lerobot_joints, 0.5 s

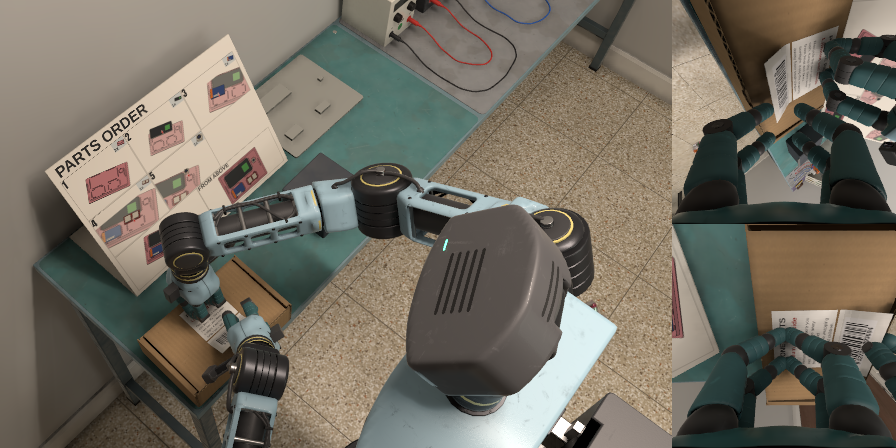R joints 62 4 -78 62 61 -85 -122, 508 8 79, 0 0 -100, -100 4 0, 0, tips 19 -4 130, 19 7 130, -19 7 130, -19 -3 130. L joints 10 25 -53 120 8 -66 -134, 407 -16 99, 52 -41 -75, 78 -12 61, 20, tips 19 18 131, 19 -18 131, -19 -18 131, -19 17 131. Torso joints 772. Base. Camera 43 306 1247, 28 -43 -86, -77 -64 6
{"right_j1.pos": 62.4, "right_j2.pos": 4.2, "right_j3.pos": -77.6, "right_j4.pos": 61.9, "right_j5.pos": 61.1, "right_j6.pos": -85.1, "right_j7.pos": -121.7, "right_grip.pos": 0, "right_thumb_x.pos": 18.6, "right_thumb_y.pos": -3.6, "right_thumb_z.pos": 129.8, "right_index_x.pos": 18.6, "right_index_y.pos": 6.5, "right_index_z.pos": 130.2, "right_middle_x.pos": -18.6, "right_middle_y.pos": 6.8, "right_middle_z.pos": 130.4, "right_ring_x.pos": -18.6, "right_ring_y.pos": -3.2, "right_ring_z.pos": 130.1, "left_j1.pos": 10.3, "left_j2.pos": 24.7, "left_j3.pos": -53.3, "left_j4.pos": 120.5, "left_j5.pos": 7.9, "left_j6.pos": -66.4, "left_j7.pos": -133.5, "left_grip.pos": 18, "left_thumb_x.pos": 18.8, "left_thumb_y.pos": 17.9, "left_thumb_z.pos": 131.0, "left_index_x.pos": 18.6, "left_index_y.pos": -18.4, "left_index_z.pos": 131.0, "left_middle_x.pos": -18.6, "left_middle_y.pos": -17.7, "left_middle_z.pos": 130.8, "left_ring_x.pos": -18.6, "left_ring_y.pos": 17.4, "left_ring_z.pos": 130.6, "t1.pos": 772.1, "forward.pos": 0.0, "left.pos": 0.0, "turn_left.pos": 0.0}

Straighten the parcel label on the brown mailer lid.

{"right_j1.pos": 62.2, "right_j2.pos": 3.9, "right_j3.pos": -77.9, "right_j4.pos": 61.0, "right_j5.pos": 60.8, "right_j6.pos": -84.7, "right_j7.pos": -121.9, "right_grip.pos": 0, "right_thumb_x.pos": 18.6, "right_thumb_y.pos": 9.8, "right_thumb_z.pos": 122.2, "right_index_x.pos": 18.6, "right_index_y.pos": -16.5, "right_index_z.pos": 117.1, "right_middle_x.pos": -18.6, "right_middle_y.pos": -16.4, "right_middle_z.pos": 116.9, "right_ring_x.pos": -18.6, "right_ring_y.pos": 18.7, "right_ring_z.pos": 116.6, "left_j1.pos": 7.5, "left_j2.pos": 25.8, "left_j3.pos": -54.1, "left_j4.pos": 123.4, "left_j5.pos": 4.4, "left_j6.pos": -65.9, "left_j7.pos": -132.9, "left_grip.pos": 18, "left_thumb_x.pos": 18.8, "left_thumb_y.pos": 18.3, "left_thumb_z.pos": 131.0, "left_index_x.pos": 18.6, "left_index_y.pos": -18.7, "left_index_z.pos": 130.9, "left_middle_x.pos": -18.6, "left_middle_y.pos": -17.4, "left_middle_z.pos": 130.7, "left_ring_x.pos": -18.6, "left_ring_y.pos": 17.1, "left_ring_z.pos": 130.5, "t1.pos": 771.3, "forward.pos": 0.1, "left.pos": 0.0, "turn_left.pos": 0.0}
